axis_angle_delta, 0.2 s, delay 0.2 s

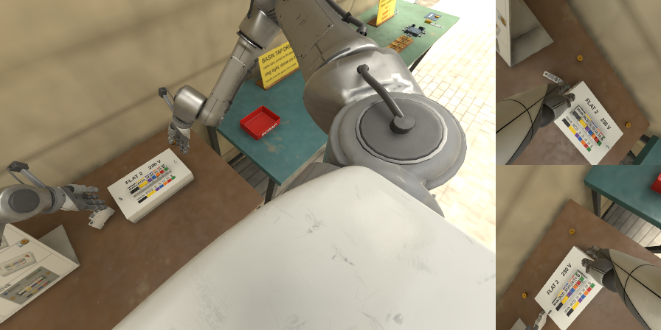R 619 -106 196, 14 88 -45, 28 -47 -84, 40, tips 30 104 102, 29 154 105, 5 166 110, -19 156 105. L 617 84 194, 15 -88 -45, -27 -48 84, 40, tips 30 -104 101, 29 -155 105, 5 -166 111, -19 -156 105. Base. Head -43 58. Camera 103 -47 759, 38 -36 -85, -69 -73 0

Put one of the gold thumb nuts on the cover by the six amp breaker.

right position: 0.0 0.0 0.0; rotation: -0.55 0.42 0.73 0.1; gripper: 4.6; thumb: -0.4 -1.7 1.4; index: -0.1 -0.7 0.9; middle: 0.0 -0.5 0.5; ring: 0.0 -0.7 0.6
left position: 0.0 0.0 0.0; rotation: 0.47 -0.43 0.77 0.1; gripper: 4.0; thumb: 0.0 0.0 0.0; index: 0.0 0.0 0.0; middle: 0.0 0.1 0.1; ring: 0.0 0.0 0.0
base: 0.0 0.0 0.0
